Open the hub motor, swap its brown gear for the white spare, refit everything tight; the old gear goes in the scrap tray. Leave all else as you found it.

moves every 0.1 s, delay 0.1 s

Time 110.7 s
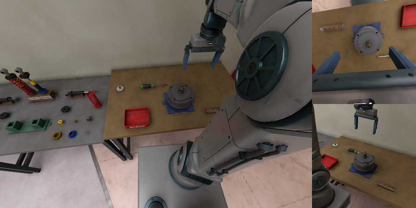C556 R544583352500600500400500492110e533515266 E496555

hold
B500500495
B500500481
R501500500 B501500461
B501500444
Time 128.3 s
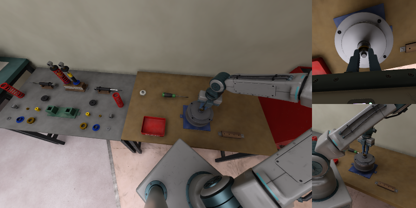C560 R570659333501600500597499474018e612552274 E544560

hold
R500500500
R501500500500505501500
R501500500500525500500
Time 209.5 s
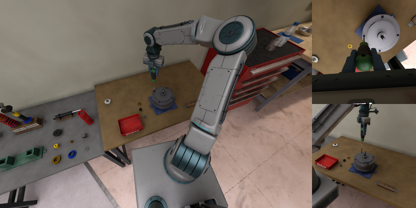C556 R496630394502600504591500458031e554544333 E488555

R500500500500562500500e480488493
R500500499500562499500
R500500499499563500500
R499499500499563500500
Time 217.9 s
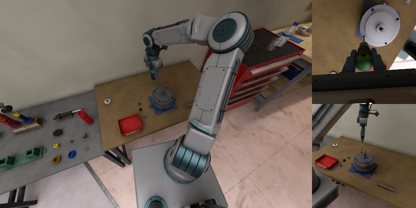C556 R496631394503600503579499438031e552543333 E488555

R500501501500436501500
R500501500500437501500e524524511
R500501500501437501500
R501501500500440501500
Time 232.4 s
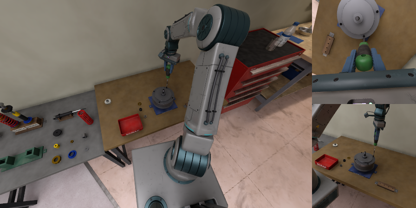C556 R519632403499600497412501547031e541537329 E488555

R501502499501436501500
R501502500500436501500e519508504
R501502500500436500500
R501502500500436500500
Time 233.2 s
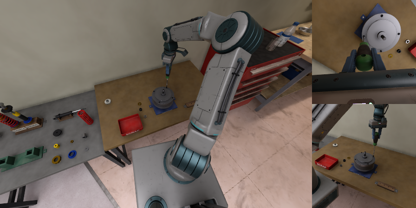C556 R519632403504600499474500403031e554541331 E488555

R500502501501436500500
R500502500501436501500
R500502501500436501500e524517504
R501502501500436501500
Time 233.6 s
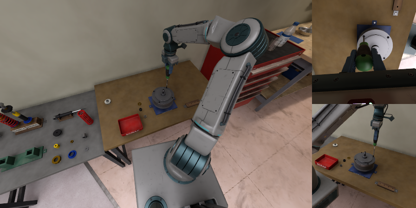C556 R519632403503600503559500419031e562546332 E488555

R501502501500436501500
R500502500501436501500e523522505
R500502500501436501500
R500502501500440501500
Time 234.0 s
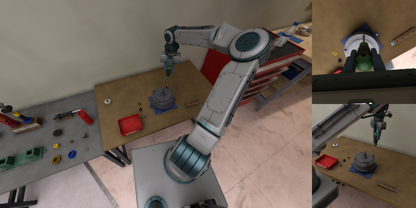C556 R520632403501600504600500496031e571553333 E488555

R501502501500461501500
hold
hold
R500502500500499500500
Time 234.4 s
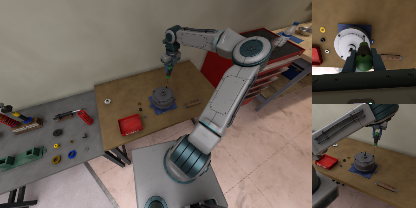C556 R520632404498600503587500550031e576559335 E488555

R500501500500503500500
R500496500500523500500e495493498
R500492500499545500500
R500493500499557500500
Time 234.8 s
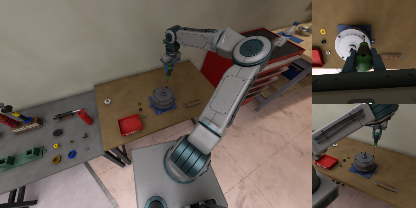C556 R520631403499600504592500539031e575558334 E488555

R500497499499560500500
R500500499500561500500e481481495
R500500500500561499500
R500500499499560499500
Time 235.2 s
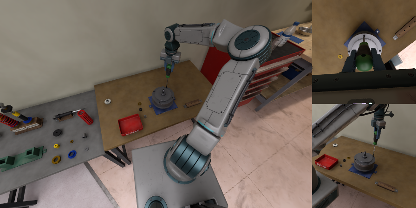C556 R520630403501600503590501457031e568549332 E488555

R500499500499560500500
R500499500500560500500e482489498
R500499499500561500500
R499500499499561500500
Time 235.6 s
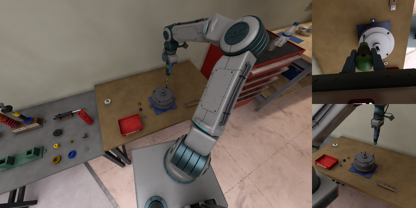C556 R520630403503600501526500404031e559543330 E488555

R499500500499560500500
R499500500499560500500e484494499
R500499500499560500500
R500499500499560500500
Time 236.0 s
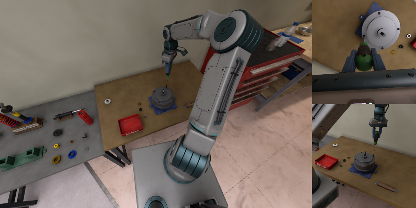C556 R519630403503600498444500417031e552540330 E488555

R499500500500560499500
R499500500500561499500e486495498
R499499500500561500500
R501500500499560501500
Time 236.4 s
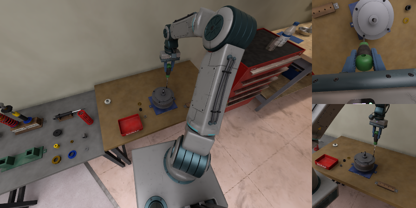C556 R519630403501600497401500490031e545537329 E488555

R500500500499560500500
R499500501500560500500
R499499500500560499500e487495496
R500499500500560500500
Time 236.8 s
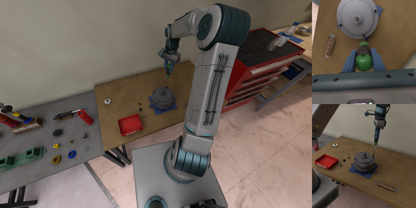C556 R519630403497600497428500569031e539535327 E488555

R500500500500560500500
R501500500500561500500
R500499500500561500500
R500499500500560500500
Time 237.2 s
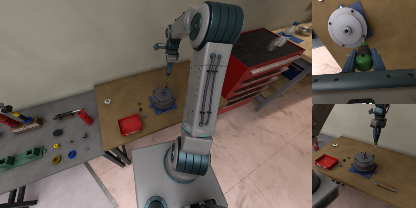C556 R519630403496600500506500600031e533533325 E488555

R500500500500560500500e487498497
R501501500500560500500
R502503499500556500500
R501505499500536500500
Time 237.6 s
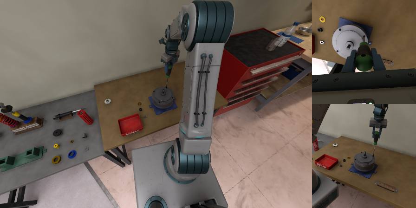C556 R519630403498600503580500561031e527532324 E488555

R500506500500511499500
R500504500499479500500
R500502500500454500500
R500502500500441500500
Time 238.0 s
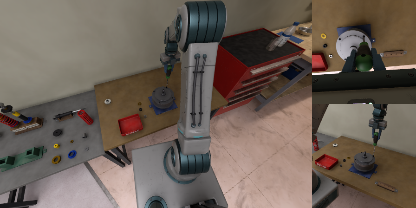C556 R519631403499600504590500543031e525532324 E488555

R500502500500438500500e520503505
R500502500500438500500
R500502500500438500500
R500502500500438500500
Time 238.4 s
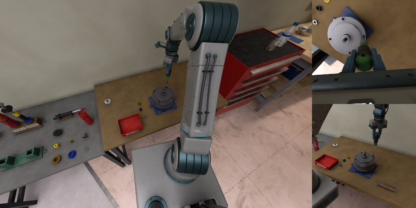C556 R519632403497600502528499596031e532533326 E488555

R500502500500438500500
R500502500500438500500e518507506
R500502500500438500500
R501502500500437501500
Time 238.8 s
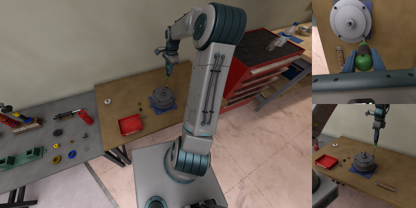C556 R519632403498600498444500583031e538535328 E488555

R501502500500437501500
R501502500500438500500
R500502500500438500500e517507504
R501502500500438500500
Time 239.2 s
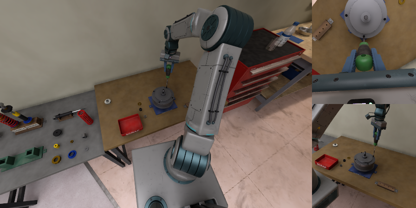C556 R519631403500600497401500510031e544537329 E488555

R501502500500438501500
R501502500500438501500
R501502500501438501500e519508502
R501502500501438501500
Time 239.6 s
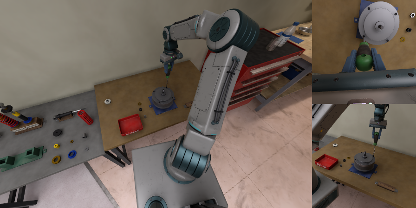C556 R519631403503600497428500431031e550540331 E488555

R501502500501438501500
R500502500500437500500e522511503
R500502501500437500500
R501502501500438501500
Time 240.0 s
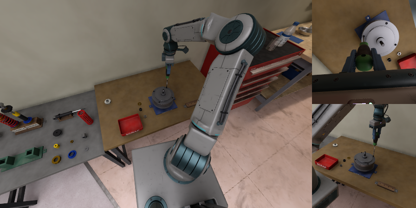C556 R519631403504600501507500400031e558543331 E488555

R501502501500438501500
R501502500501438501500e524517503
R501502501500438501500
R501502501500438501500
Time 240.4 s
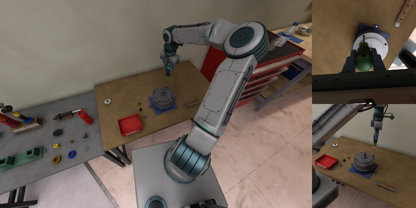C556 R520632403503600503581499441031e566549332 E488555

R501502501500438501500
R501502500501438501500e521524506
R501502500500442501500
R501502501500462501500
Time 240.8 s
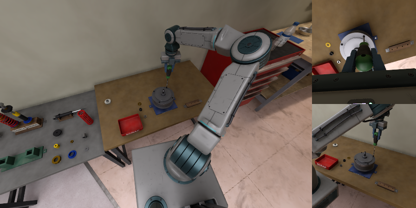C556 R520631404500600504597499524031e574556334 E488555

hold
R500502500500497500500
hold
R500501500500503500500
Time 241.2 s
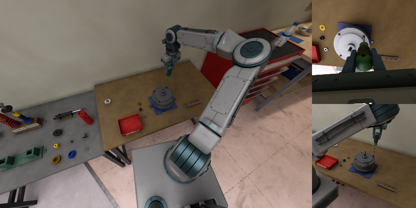C556 R520631404498600503584500554031e577560335 E488555

R500496500500523500500
R500492500499545500500e489482494
R500492499499558500500e484479494
R500497499499560500500e482480494
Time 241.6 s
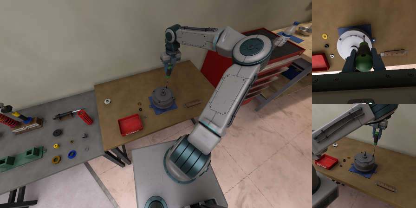C556 R520630403499600503597500525031e574556334 E488555

R500500500500560499500
R500500500500560499500
R500499499500561500500e481485497
R500500499499561500500
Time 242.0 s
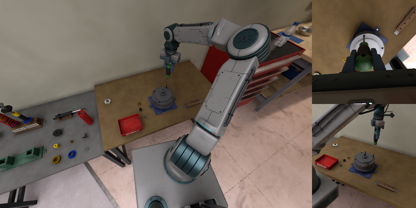C556 R520630403502600503582500443031e566548331 E488555

R501500499499561500500
R499500500499560500500
R499499500500560500500
R500499500499560499500e483492499
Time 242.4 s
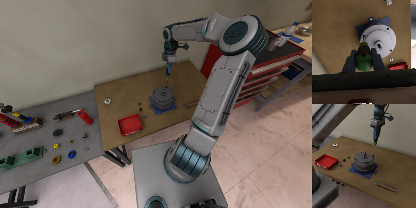C556 R520630403503600500509500400031e558543330 E488555

R500499500499560500500
R499500500499560500500
R499500499500561500500
R499500500500561499500e486494497
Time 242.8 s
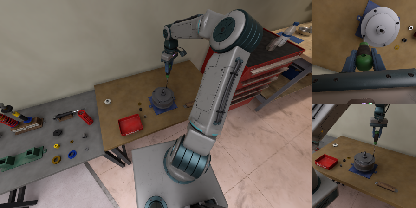C556 R519630403502600497430500428031e551540330 E488555

R499500500500560500500
R500500501499560500500
R500499500499560500500
R499499500500560500500
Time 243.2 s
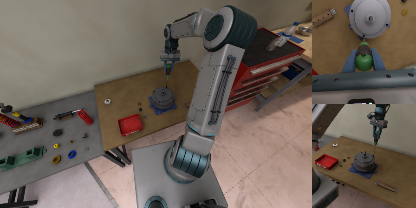C556 R519630403500600496400500507031e545537329 E488555

R500499500500560500500e488494495
R500500500500561500500
R501500500500561500500
R500500500500560500500
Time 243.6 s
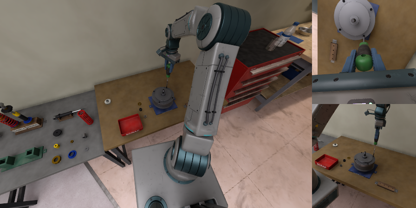C556 R519630403497600498441500580031e539535327 E488555

R499500500499560500500e487497497
R500499501499560500500
R501499500500560500500
R501500499500560499500
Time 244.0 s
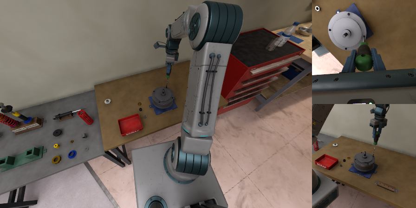C556 R519630403496600501523500597031e533533325 E488555

R500501499500561499500
R500503500500557500500e487499499
R500505500500536500500
R501506500500510500500
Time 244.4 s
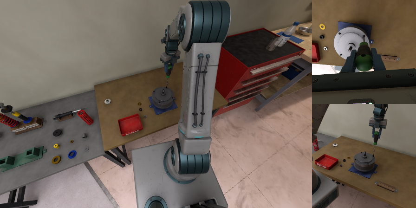C556 R519630403498600503588500547031e526532324 E488555

R500504500500479500500
R500502500500454500500
R500502500500441500500
R500502500500439500500
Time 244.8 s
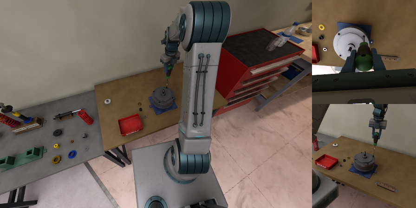C556 R519631403498600503577499563031e528532325 E488555

R500502500500439500500e519505506
R500502500500438500500
R500502500500438501500
R500502500500438500500
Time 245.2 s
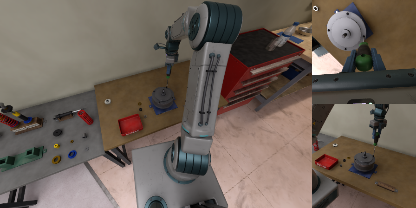C556 R519631403497600501502500600031e535534326 E488555

R500502500500438500500
R500502500500438500500e518507506
R501502500500438501500
R501502500500439501500
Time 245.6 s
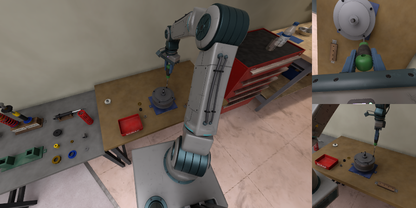C556 R519631403498600498425500566031e541536328 E488555

R500502499500439500500
R500502499501438500500
R501502500500438501500e518508504
R501502500500438501500
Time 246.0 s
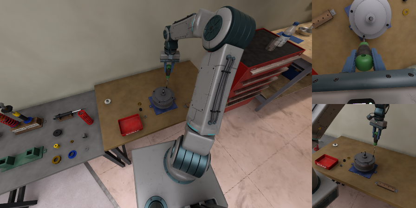C556 R519631403501600497401501486031e546538330 E488555

R501502500500438501500
R501502500501438500500e519509502
R500502500500438500500
R501502501500438501500
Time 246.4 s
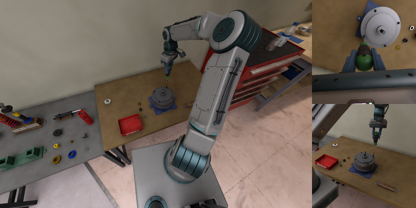C556 R519631403504600498447501415031e553541331 E488555

R501502501500439501500
R501502500501439501500e523512503
R500502500501438501500
R501502501500438501500
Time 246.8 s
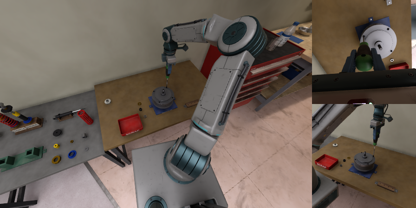C556 R519631403504600501529500404031e561545332 E488555

R501502501500438501500
R500502501500438501500e524520505
R500502501500438501500
R500502501500439501500
